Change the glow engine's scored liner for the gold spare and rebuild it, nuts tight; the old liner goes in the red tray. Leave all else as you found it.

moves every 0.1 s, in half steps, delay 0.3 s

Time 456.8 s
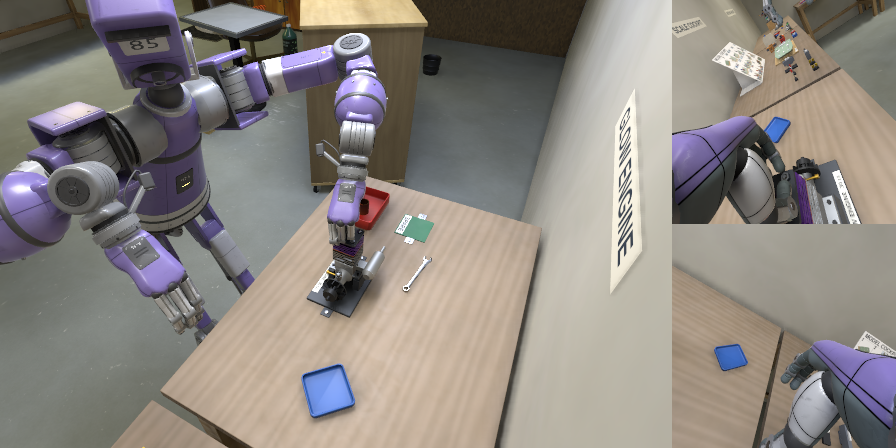C543 R432632348500600500578500438069t515505625i521589625m504589626r488589622e341605349 L498658412501600501503499600004t517467606i518439608m506457573r490460565e507592507

L502500500498404498500
L500500498498394498500
L498498498500386498500
L498500500500384500500e493488390
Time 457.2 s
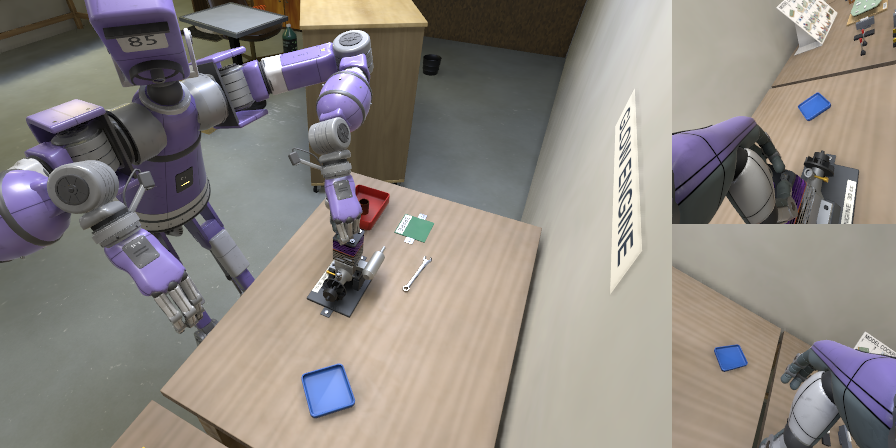C543 R432633348500600500578501438069t515505625i521589625m504589626r488589622e341604349 L498658412500600501452499588004t517467606i518439608m506457574r490460566e508593504

L498500500500384500500
L498500500502386500500
L496500501504384499500e472488395
Re502502500 L496504501504384499500e454456397
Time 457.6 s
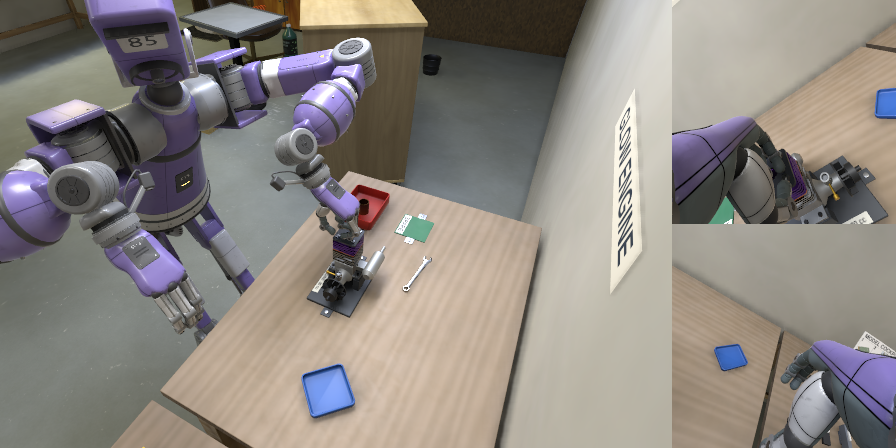C543 R432633348500600500578501438069t515505625i521589625m504589626r488589622e341604349 L498658412499600499403500524004t517467606i518439608m506457574r490460566e507591484

L496504499502388500500e448446412
L498502498502424500500
L500500500500466500500
L500502502
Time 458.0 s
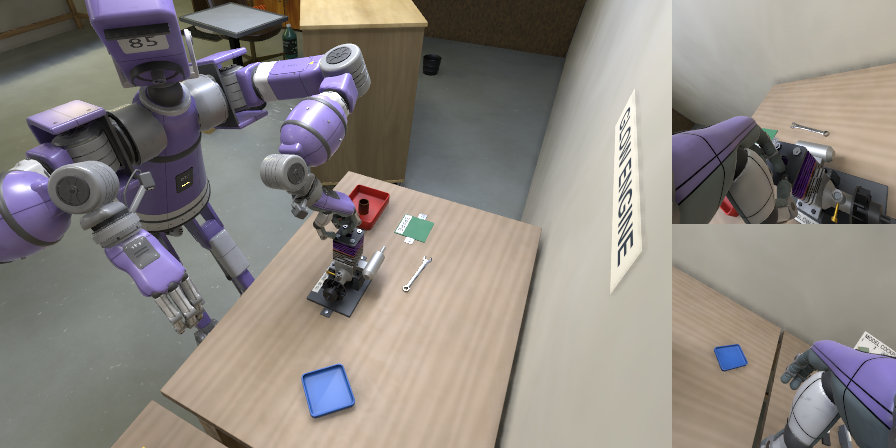C543 R432632348500600500578500438069t515505625i521589625m504589626r488589622e341604349 L497659412500600500416500445004t517467606i518439608m506457574r490460566e499585464

L500500500500500500500
hold
Lt500499500i500502499
Lt500495500i500506499
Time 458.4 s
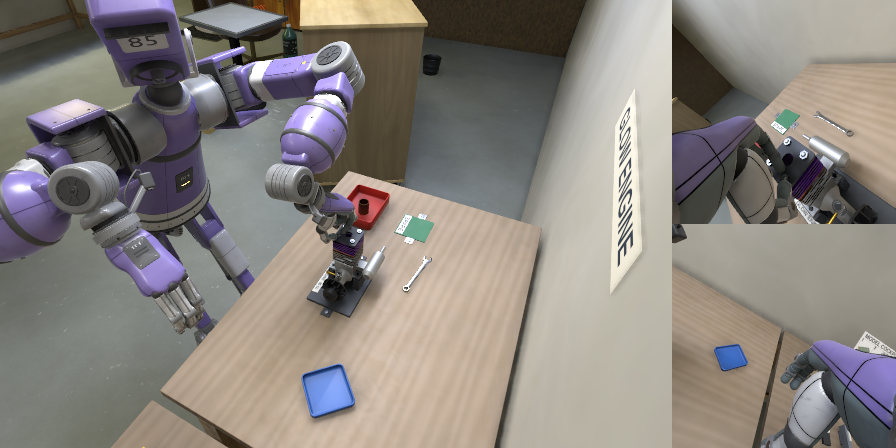C543 R432633348500600500578501438069t515505625i521589625m504589626r488589622e341604349 L497659412500600500425500433004t517467606i518439608m506457574r490460566e498585462

L502500502500502500500
Li500505500
L502500502500504500500t500501499i500501499
L500502502502514500500t501498498i501503498m500500498r500500499e499490504
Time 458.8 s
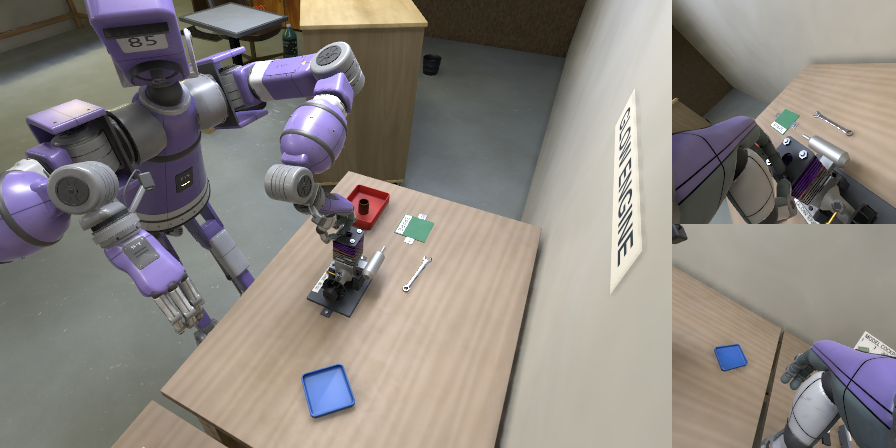C543 R432633348500600500578500438069t515505625i521589625m504589626r488589622e341604349 L497659412500600500425500434000t517464606i518443608m506457574r490460566e498585462

L500502500500526500500m500500497r500500497
L502502500500556500500t501496499i501503499m500500497
L504502499500586500500i500504499m500500497r500500497
L504502499500604500500t500495498i500504498m500500497r500499498e519482568
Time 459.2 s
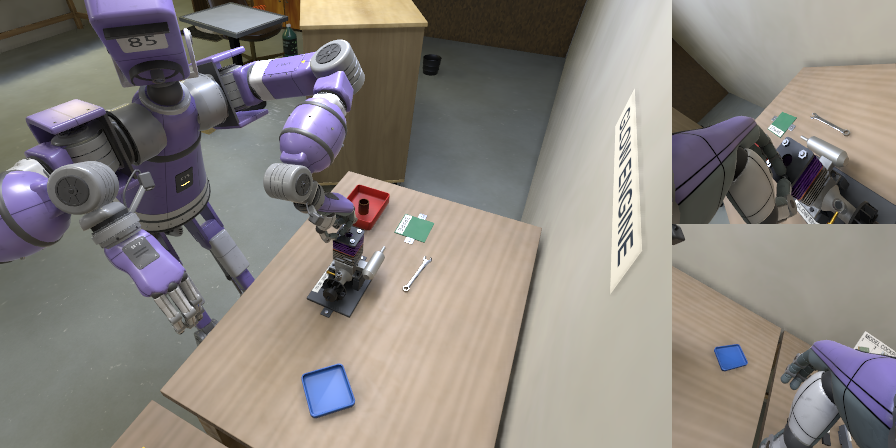C543 R432632348500600500578500438069t515505625i521589625m504589626r488589622e341604349 L497659412500600500419500442000t518465606i519444607m506457573r490460565e498583463

L504502499500608500500i500505498m500500497r500499498
L502502500500610500500t500493497i501506497m500500497r500499498e523496594
L502502498500610502500
L502502498500610502500t501492496i502507496m500499498r500499498e518514605
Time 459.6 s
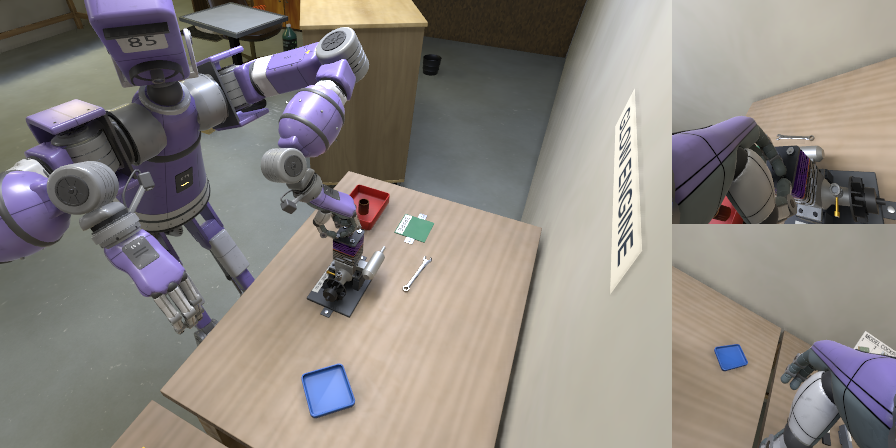C543 R432633348500600500578501438069t515505625i521589625m504589626r488589622e341605349 L498659412501600500401500516000t518465606i519444608m506457568r490459561e502580476

L502502498500608500500
L502502498498602500500t501491496i501508496m500499498r500499498e503508578
L500502498498588502500
L500502498500574500500t501490495i501509495m500500498r500499498
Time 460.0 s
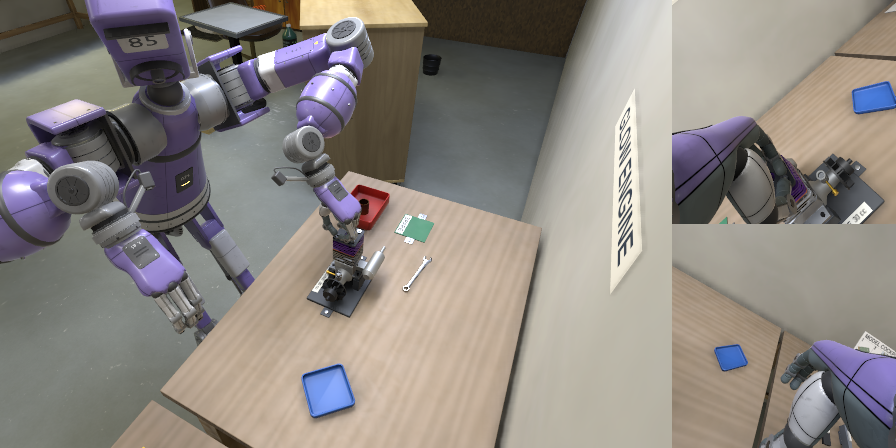C543 R432632348500600500578500438069t515505625i521589625m504589626r488589622e341604349 L498659412501600501435500576000t518465606i520444608m506456566r490458559e506583497

L502502498498546500500
hold
hold
hold
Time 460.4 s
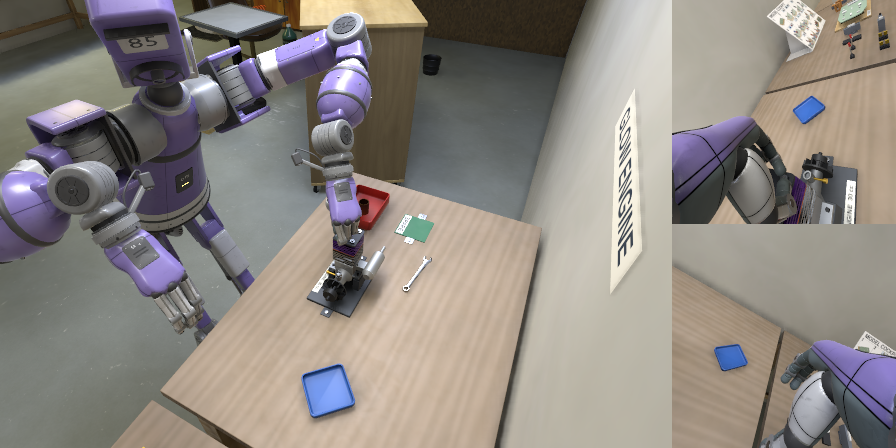C543 R432633348500600500578500438069t515505625i521589625m504589626r488589622e341604349 L498659411501600500481500598000t518465606i519444608m506455564r490457557e505583504

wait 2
L500502498502520500500e505514503
L500504498502542500500t502485491i503514491
L500502498500550500500t502484491r500501500
L498502498500552500500i503515491m500500501
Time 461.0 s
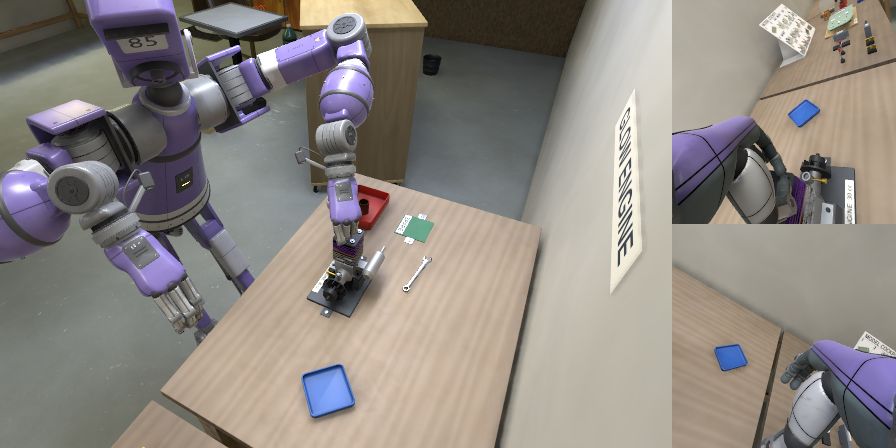C543 R432633348500600500578500438069t515505625i521589625m504589626r488589622e341605349 L498659411501600500484500599000t518465606i519444608m506455564r490457557e505584505

L498502498500552502500t502483490i503515490r500501501
L498502498500552502500i503516490
L498502498500552500500t502482489i503516489
L498504498500552500500
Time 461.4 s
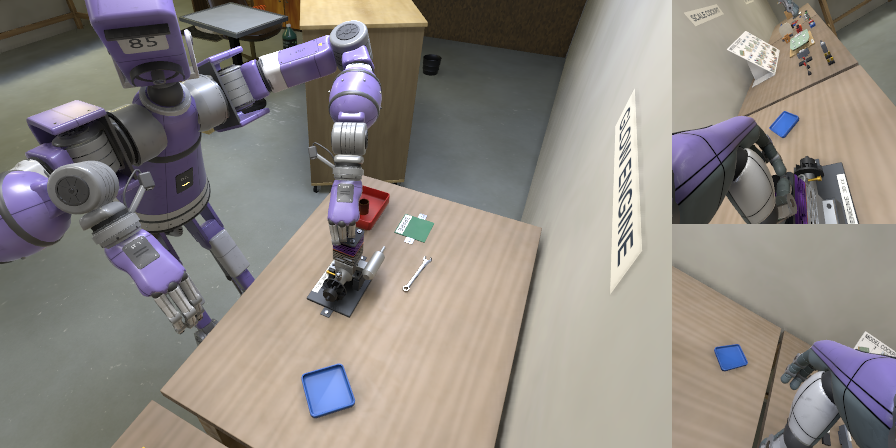C543 R432632348500600500578500438069t515505625i521589625m504589626r488589622e341605349 L498659411501600500525500597000t518465606i519444608m506456564r490458557e507591505

L498504500500552502500t502481488i503517488
L498504500500552502500e505522465
L498504500500552500500t502480487i504518487m500500499r500499499
L498502500500552500500
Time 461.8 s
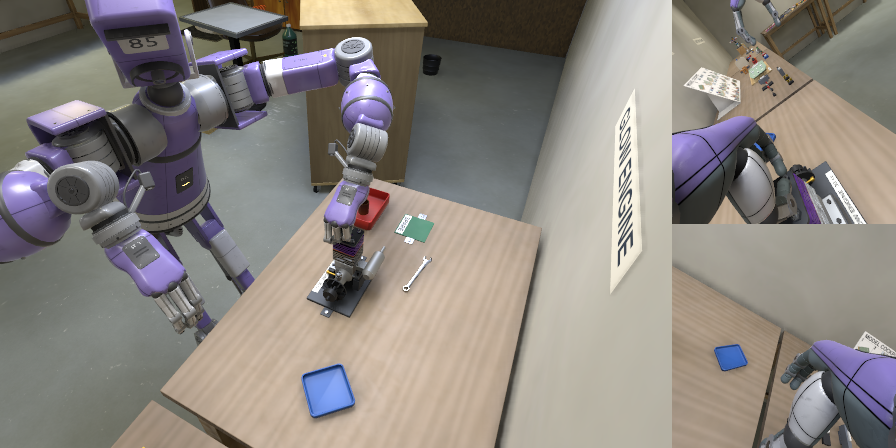C543 R432632348500600500578500438069t515505625i521589625m504589626r488589622e341605349 L498659411501600499554500584000t518465606i519444608m506455565r490458558e509598501

L498504500502552500500t502479486i504519486
L498504500502552500500e498508452
L498504500500552500500t503478485i505520485r500500499
L500500500500494500500
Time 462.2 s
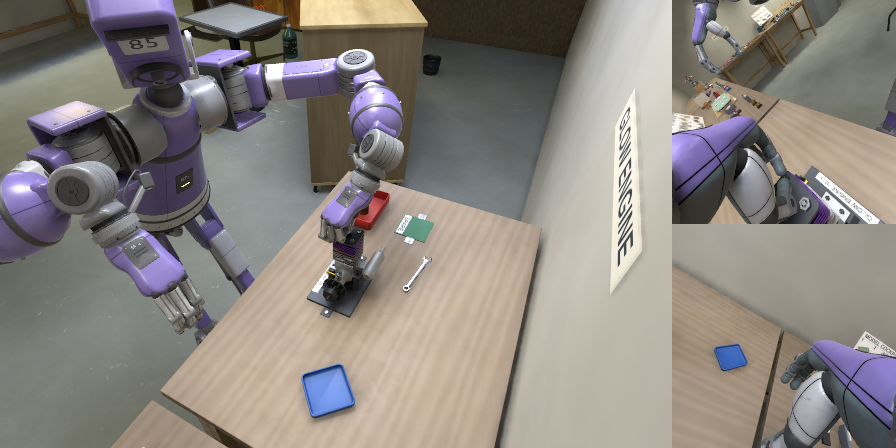C543 R432633348500600500578500438069t515505625i521589625m504589626r488589622e341605349 L497659411500600499582501558000t518465606i519444608m506455564r490457557e510602493

hold
hold
hold
hold
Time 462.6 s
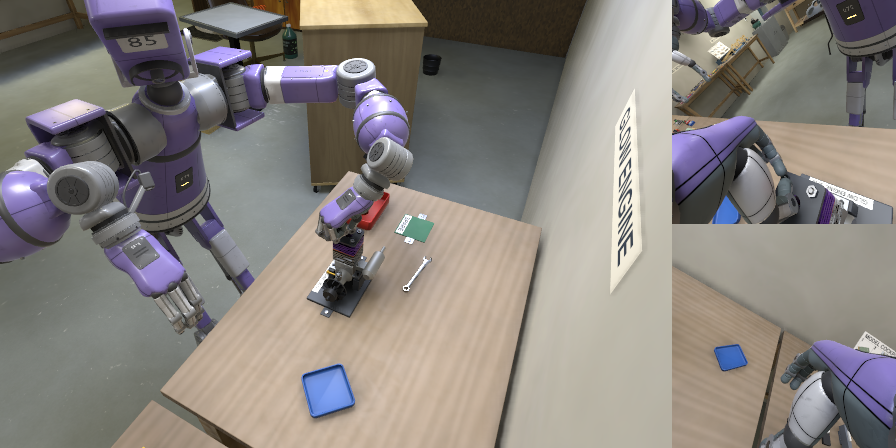C543 R432633348500600500578501438069t515505625i521589625m504589626r488589622e341604349 L497659411500600499588500547000t518465607i519444608m506456564r490457556e510602491

L500502502502502500500
L500504502502508500500
L500504502502522500500
L498504502500534500500
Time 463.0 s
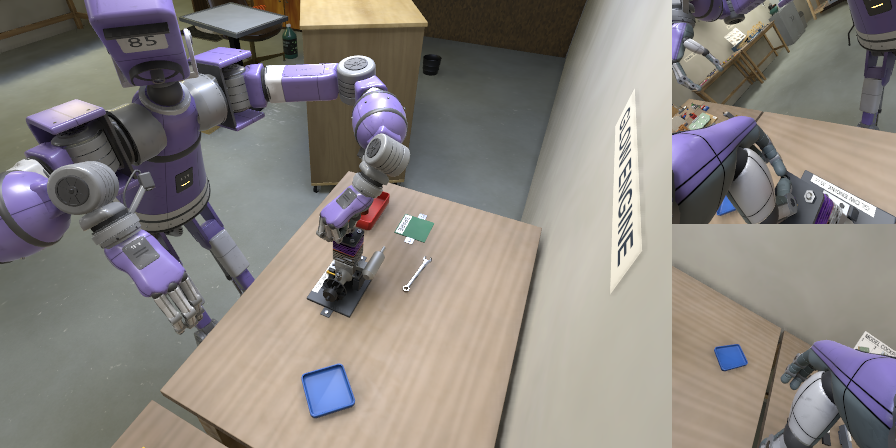C543 R432633348500600500578501438069t515505625i521589625m504589626r488589622e341604349 L497659411500600499588500548000t518464607i519444608m506456564r490457556e510602491

L500500500500500500500
hold
hold
hold
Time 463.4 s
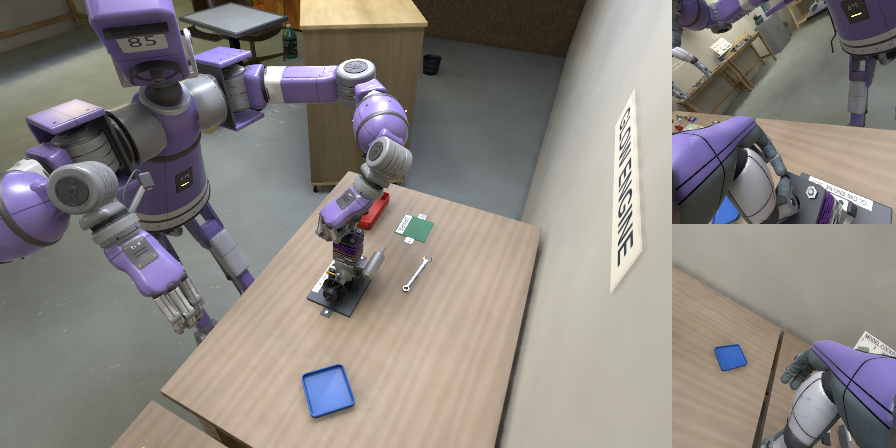C543 R432633348500600500578501438069t515505625i521589625m504589626r488589622e341604349 L497659411500600500594500535000t519465607i519444608m506456564r490457556e509603488

hold
Lt501479486i504519486m500499499
Lt500489494i502510494
Lt500501500i500501500m500501500
Li500499500m500501501
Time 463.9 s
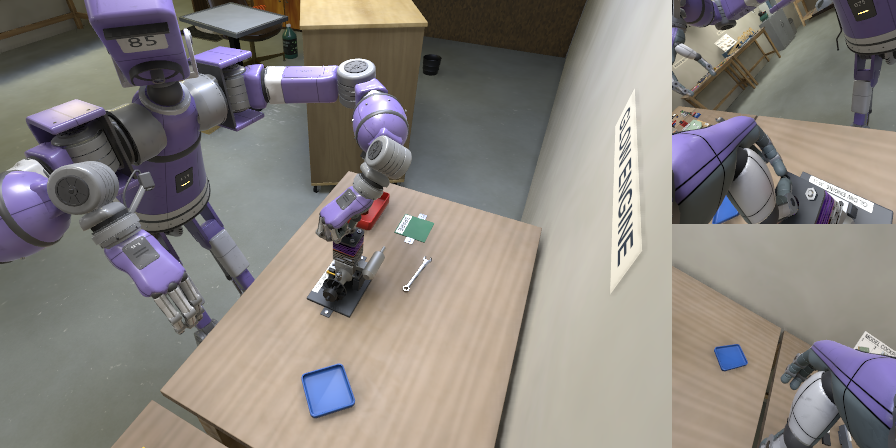C543 R432633348500600500578500438069t515505625i521589625m504589626r488589622e341604349 L497659411500600500591500542000t518464607i519444608m506455563r490457556e509603489

Lt500502500i500498500
Lt500503500i500497500
Lt500504500i499496500
Lt500508500i499491500m500501504r500502504
Lt498510499i498486500m500500506r500503506
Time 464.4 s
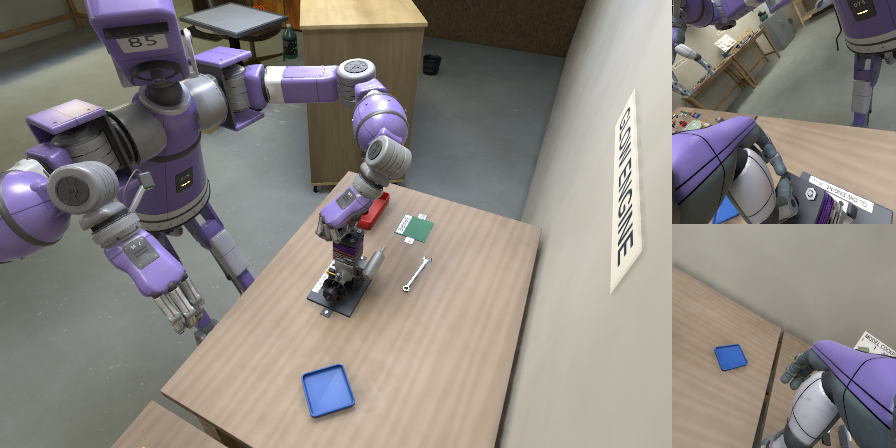C543 R432633348500600500578500438069t515505625i521589625m504589626r488589622e341604349 L497659411500600500591500542003t518466607i519442608m506456564r490457556e509603489

Lt497514501i498484499m500500506r500502508
Lm500500506
Lt498506501r500500504
Lt499503500i500498500m500500503
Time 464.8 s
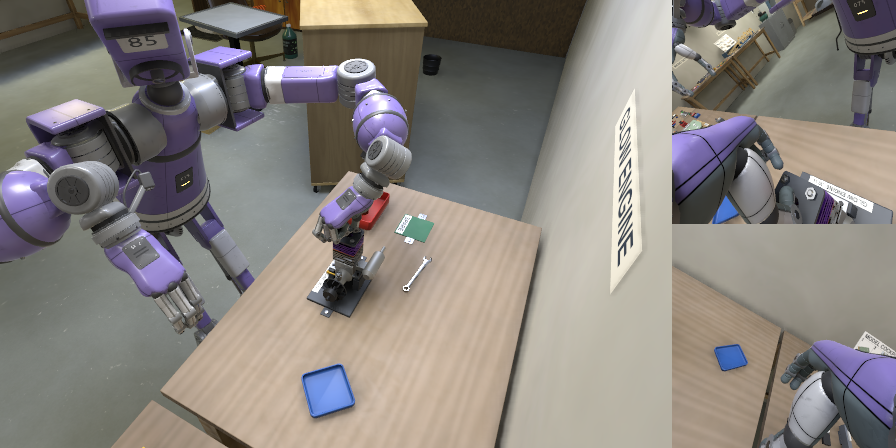C543 R432633348500600500578500438069t515505625i521589625m504589626r488589622e341604349 L497659411500600500591500542021t517478606i517428608m506456569r490460562e509603489

Lt500501499
Lt501500499
hold
hold
L500492500
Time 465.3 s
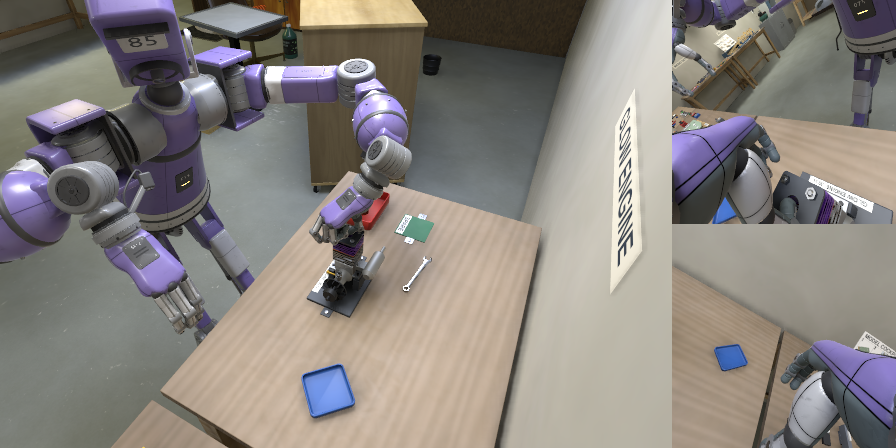C543 R432633348500600500578500438069t515505625i521589625m504589626r488589622e341604349 L497659411500600500591500542030t516484607i516422607m506456574r490460566e509603489

L500478500
L503468506500494500500
L506464513500484500500e500476526
L512466527500466500500e499474555
L516468540500448502500e497478581
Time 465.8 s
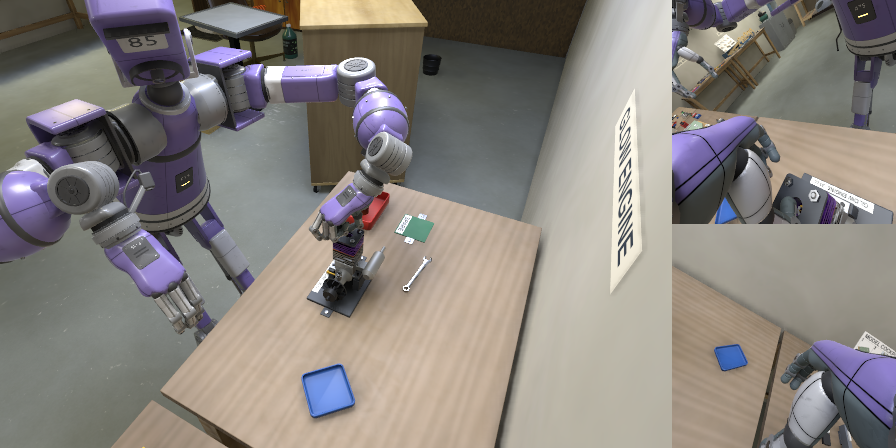C543 R432633348500600500578501438069t515505625i521589625m504589626r488589622e341604349 L497655411500600500590500543029t516484607i516422607m506456574r490460566e509602490

L522470556500430502500e490480606
L527462567500414500500e479478628
L530460575500406500500e463480632
L531456579498398500500e453484629
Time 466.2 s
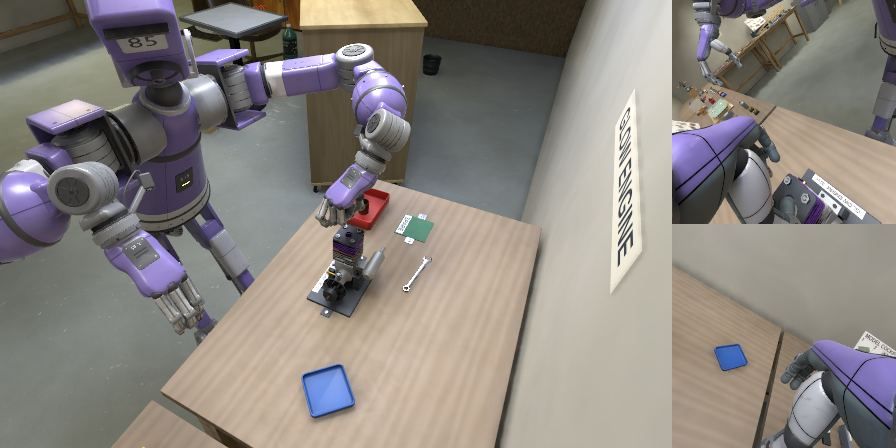C543 R432633348500600500578501438069t515505625i521589625m504589626r488589622e341604349 L501648419500600500569500572029t516484607i516422607m506456574r490460566e508596506

L529460579500400500500
L531454577500398500500
L530458573500402502500
L527466563500414502500
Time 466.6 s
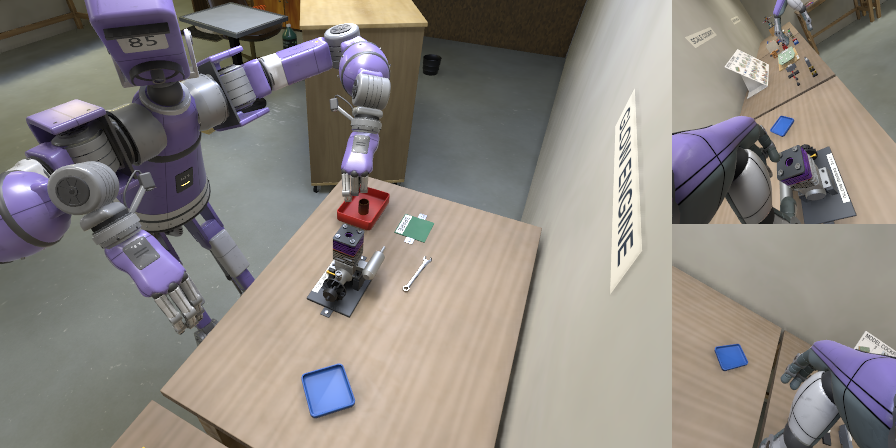C543 R432633348500600500578501438069t515505625i521589625m504589626r488589622e341604349 L507639435501600500506500600029t516484607i516422607m506456574r490460566e500594532

L523472551502432502500
L517480536502452500500e495514511
L509488521502470500500e499510506
L505496509
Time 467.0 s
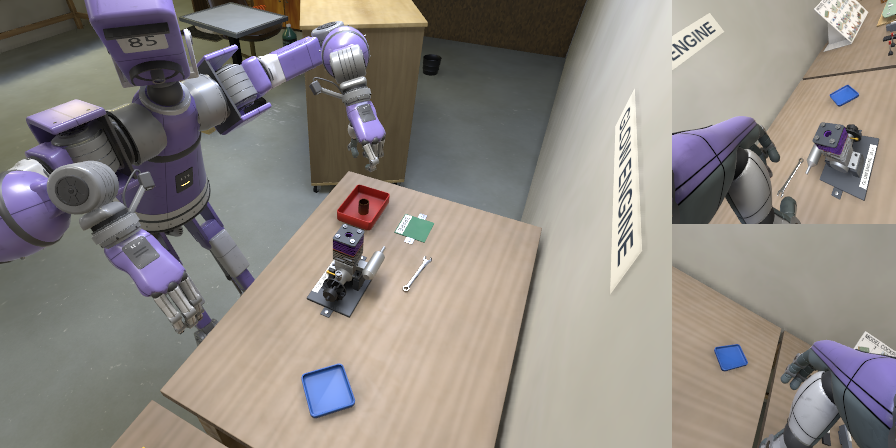C543 R432633348500600500578500438069t515505625i521589625m504589626r488589622e341604349 L513632449500600499447501585029t516484607i516422607m506456574r490460566e493597544

hold
hold
hold
hold
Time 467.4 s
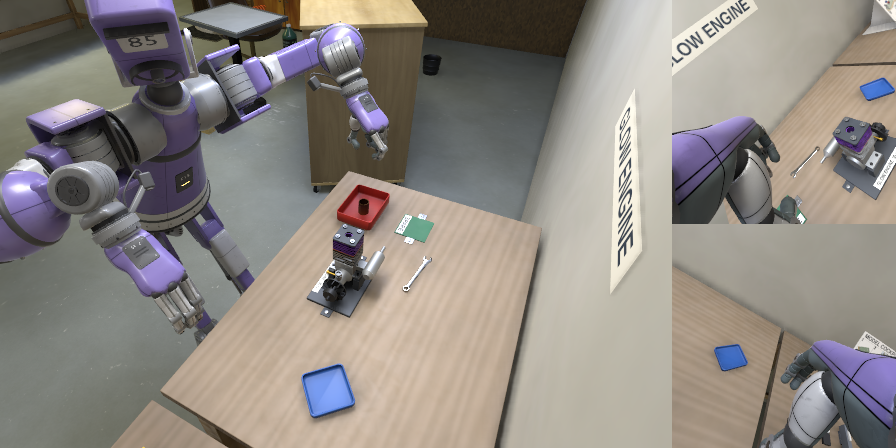C543 R432633348500600500578501438069t515505625i521589625m504589626r488589622e341604349 L514630452500600499436501577029t516484607i516422607m506456574r490460566e493598544

hold
hold
hold
hold
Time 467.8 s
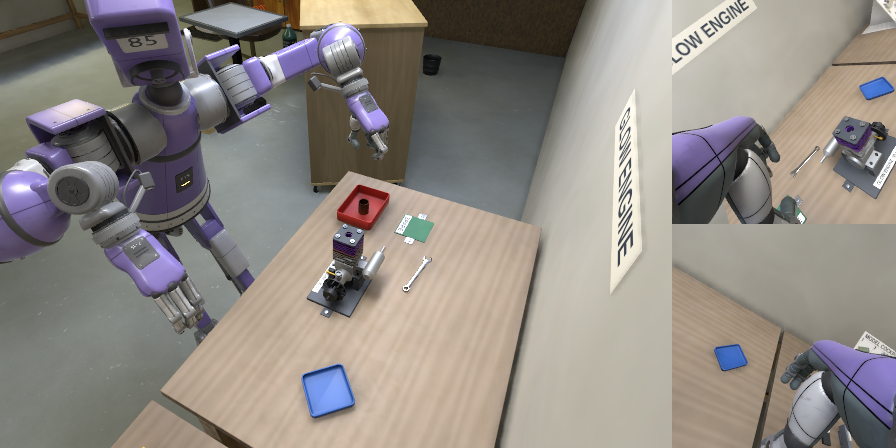C543 R432633348500600500578501438069t515505625i521589625m504589626r488589622e341604349 L514630452500600500436500577029t516484607i516422607m506456574r490460566e493598544

hold
hold
hold
hold
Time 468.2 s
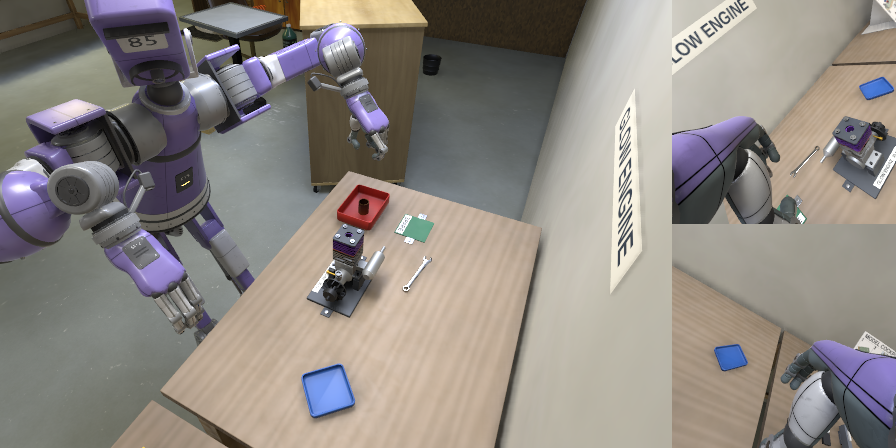C543 R432633348500600500578501438069t515505625i521589625m504589626r488589622e341604349 L514630452500600500436500577029t516484607i516422607m506456574r490460566e493598544

done
